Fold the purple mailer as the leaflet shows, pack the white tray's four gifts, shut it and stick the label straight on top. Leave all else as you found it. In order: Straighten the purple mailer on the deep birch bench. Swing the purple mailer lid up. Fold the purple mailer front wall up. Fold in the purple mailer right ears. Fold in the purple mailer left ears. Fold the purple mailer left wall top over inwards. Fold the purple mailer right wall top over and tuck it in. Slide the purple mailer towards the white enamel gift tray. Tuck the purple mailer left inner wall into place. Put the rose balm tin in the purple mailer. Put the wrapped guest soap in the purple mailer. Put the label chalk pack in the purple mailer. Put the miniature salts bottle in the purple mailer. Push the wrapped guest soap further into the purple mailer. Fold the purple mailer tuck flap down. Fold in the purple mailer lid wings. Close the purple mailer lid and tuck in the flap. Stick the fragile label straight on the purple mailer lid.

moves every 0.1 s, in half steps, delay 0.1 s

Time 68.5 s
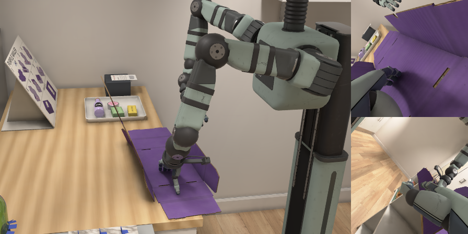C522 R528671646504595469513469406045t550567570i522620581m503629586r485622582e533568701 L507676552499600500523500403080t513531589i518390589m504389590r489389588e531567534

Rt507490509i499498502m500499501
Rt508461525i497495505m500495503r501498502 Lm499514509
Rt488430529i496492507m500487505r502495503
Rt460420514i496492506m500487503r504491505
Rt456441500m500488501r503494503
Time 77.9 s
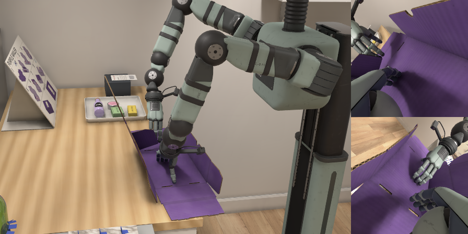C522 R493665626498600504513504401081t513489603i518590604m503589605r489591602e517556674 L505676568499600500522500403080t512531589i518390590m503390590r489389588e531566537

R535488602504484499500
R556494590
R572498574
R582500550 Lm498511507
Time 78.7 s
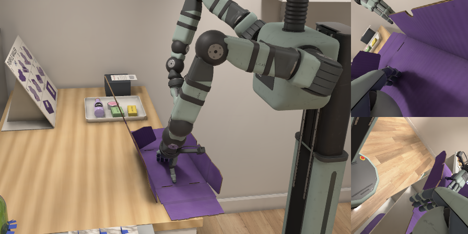C522 R520663652498600507523507403081t513489603i518590604m503589605r489590602e530548687 L505676568499600500522500402080t512531589i518390590m503390590r489389588e531566537

R472502439e473512475
R439502438
R430502442
R438504433497500500500 Lm498510508
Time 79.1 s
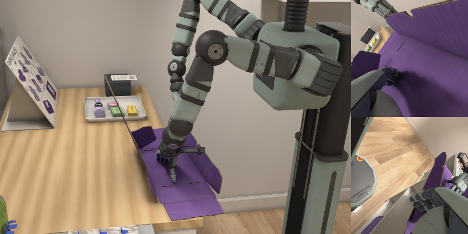C522 R513664641498600507523507403081t513489603i518590604m503589605r490590602e523551681 L505676568499600500522500402080t512531589i518390590m503390590r489389588e531566537

R455508422494500499500
R476512414492500499500
R494514411492500499500
R518518414494502499500i500500501
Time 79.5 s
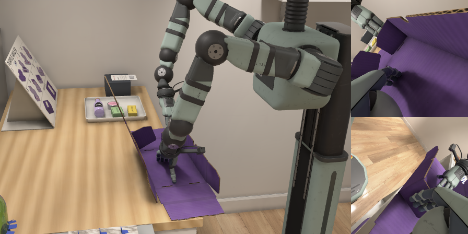C522 R505666624499600503523503403081t513489603i518589604m504588605r489590602e516556672 L505676568499600500522500403080t512531589i518390590m503389591r489389588e531566537

R531518429494500499500
R524512461497500500500
R510504490 Lm498512507
hold
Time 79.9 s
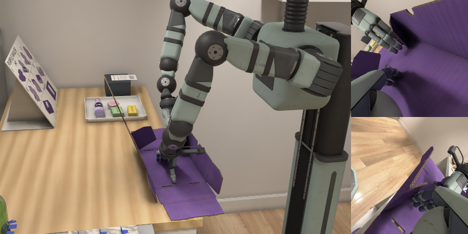C522 R509669612500600500523500403081t513489603i517589604m503589605r489590602e513559666 L505676568499600500522501403080t512531589i518390590m504388591r489389588e531566537

R500500503
Lm498512507
Ri501500500
hold
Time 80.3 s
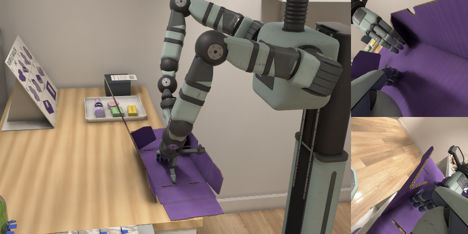C522 R509669612500600500523500403081t513489603i518589604m503589605r489590602e513559667 L505676568499600500522500403080t512531589i518390590m503389590r489389588e531566537

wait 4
Ri501498500
Lm498512507
Ri501497500
Ri500496501
Ri500495502
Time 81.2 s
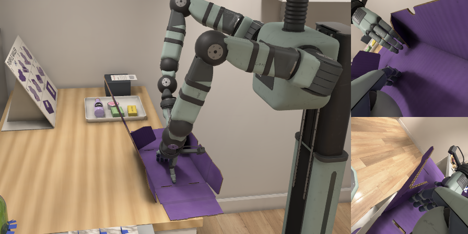C522 R509669612500600500523500403081t513489603i518586604m503589605r489590602e513559667 L505676568499600500522500403080t512531589i518390590m503389590r489389588e531566537

Ri500494502
R498494501i500494502 Lm499512508
R495472506i500496501
R490448510
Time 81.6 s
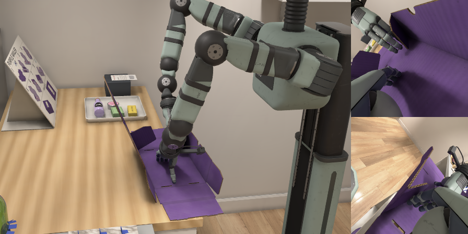C522 R509666613500600500523500403081t513489603i518579607m503589605r489590602e514557667 L505676568499600500522500403080t512531589i518390590m503389590r489389588e531566537

R491432511i500501499
R494426509
R494424509i500503499e539448524 Lm499513508
R493432507e535458522
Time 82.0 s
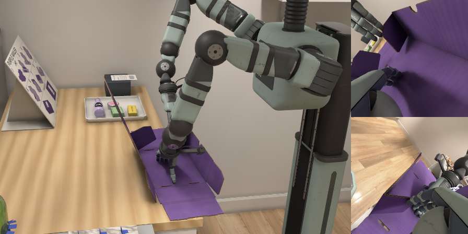C522 R507651615499600500523500403081t513489603i518580606m503589605r489590602e521546672 L505676568499600500522500403080t512531589i518390590m503389590r489389588e531566537

R496460505i500507499
R498488501i500508499
hold
Ri500503499 Lm499514508
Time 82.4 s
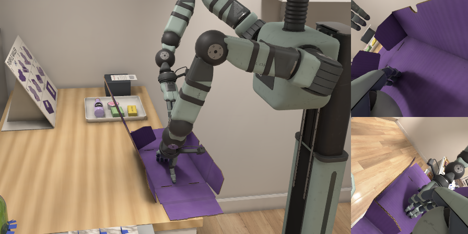C522 R507646615500600500523500403081t513489603i518588604m503589605r489590602e524543673 L504676568499600500522500403080t512531589i518390590m504389590r489389588e531566537

hold
hold
R489498544500498500500t500504501i500501499m500498500r500499500
R478498587500496500500t500509501i500498501m500495500r500496500
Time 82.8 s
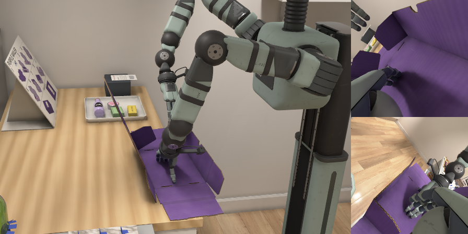C522 R505646621500600500524500403081t513491603i518589604m503588605r489589602e525542675 L504676568499600500522501403080t512531589i518390590m504389590r489389588e531566537

R473498607498494501500t500512501i500494501m500492500r500492500
R475502603494496499500t500513500i500491501m500490500r500490500
R482520593479502495500t500506500i500491500m500489500r500490500
R490544583463510492500t500504500i500495500m500494500r500495500
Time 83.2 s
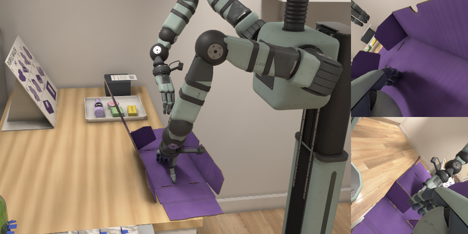C522 R501647640501600493525493403063t513504604i518580605m503578605r489579602e530546687 L505676568499600500522500403080t512531589i518390590m503389590r489389588e531566537

R497560573453514489500i500494500m500495500r500495500
R502562565450514489500t500504500i500497500m500500501r500496500
R507552551457512491500t500508500i500496500m500499500r500497500
R508538539465510495500t499500500m500499500
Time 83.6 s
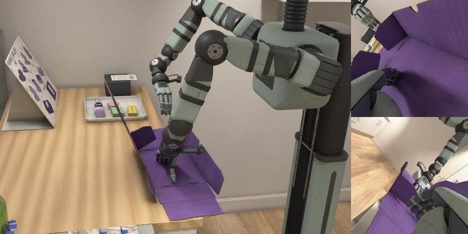C522 R502659653506591460514459410055t513508604i518575605m503575605r489574602e535571703 L504676568499600500522500403080t512531589i518390590m503390590r489389588e531566537

R508530529470508496500t500498500
R508528526473508497500
R509522520479506498500
R510518517484504499500
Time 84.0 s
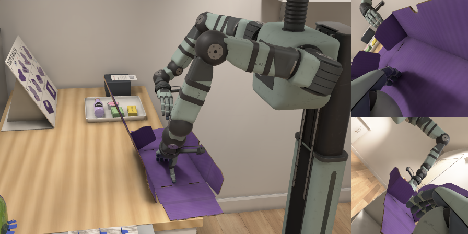C522 R504665659505581441509441420055t513506604i517573605m503574605r489574602e541587709 L504676568499600500522500403080t512531589i518390590m503390590r489389588e531566537

R506514513484504499500 Lm499513508
R506514513484504499500
R509514513486504498500 Lm499513509
R508514511484502499500
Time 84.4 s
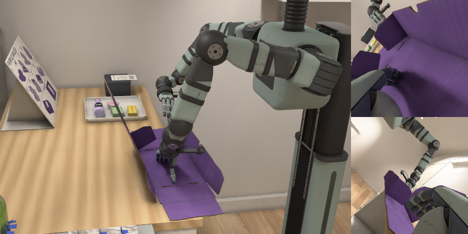C522 R505667662504575434506434425055t513506604i517573605m503574605r489574602e545598709 L504676568499600500522500403080t512531589i518390590m503389591r489389588e531566537

R509516513484504499500
R506524513484504499500
R506528513484504499500
R506532513482504498500
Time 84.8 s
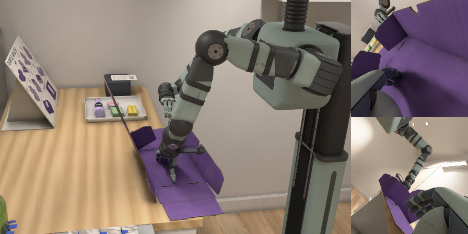C522 R506672664504567426504426433055t513506604i517573605m503574605r489574602e550611707 L504676568499600500522501403080t512531589i518390590m503389591r489389588e531566537

R506532513482506498500 Lm498513507
R505532511480506499500
R503544498480504499500
R502558482480504499500
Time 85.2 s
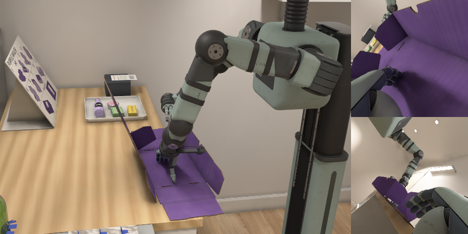C522 R508679666502556417501417444055t513506604i517573605m503574605r489574602e553626700 L505676568499600500522501403080t512531589i518390590m503390591r489389588e531566537

R503544459486502500500 L505520494m499512507
R505514445
R507470454500498500500
R505430469
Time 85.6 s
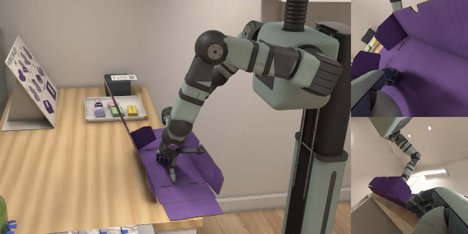C522 R508682658501550413501413450055t513506604i517573605m504573605r489572602e554630696 L504676568499600500522501403080t512531589i518390590m503390591r489389588e531566537

R501408467503494500500 Lm499511507
R496404459504490499500r500502500
R481410449507488500500r500502500 Lm500509507
R466420441507486500500
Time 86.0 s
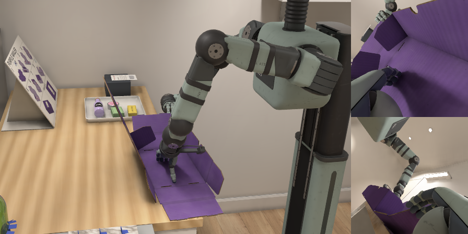C522 R507662649507552415505415448055t513506604i517573605m505572605r490574602e552614707 L504676568498600500523500403080t512531589i518390590m500389591r489389588e531566537

R456432433510486500500m498500500
R454442427510486500500m498501501
R456448421510486500500m498501501r500499500 Lm503512507
R463452416510484500500 Lm503512507
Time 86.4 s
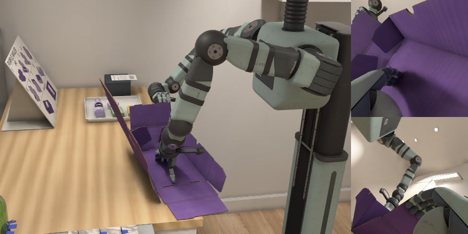C522 R498650633516557420511418444054t513506604i518572605m503573606r490574602e540602705 L504676568499600500524500403080t512531589i518390590m500388590r489389588e531566537

R472462419510486503500 Lm504512507
R481472421508488501500m501500499 Lm504513507
R494484433506492501500 Lm505513507
R505492448i500502500
